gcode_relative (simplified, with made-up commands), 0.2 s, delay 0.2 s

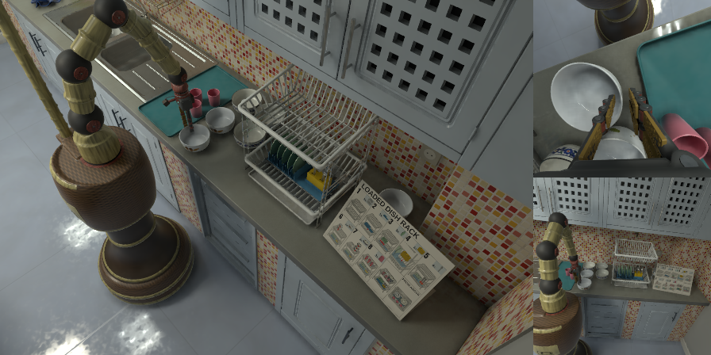R 442 -48 60, -4 -12 -99, 26 96 -12, 28. Base. Camera -260 -1282 1424, 43 44 -79, 71 -70 0

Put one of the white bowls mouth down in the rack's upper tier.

G91 G1 X0.0 Y0.0 Z0.0 A0.0 B0.0 C0.0 S0.2
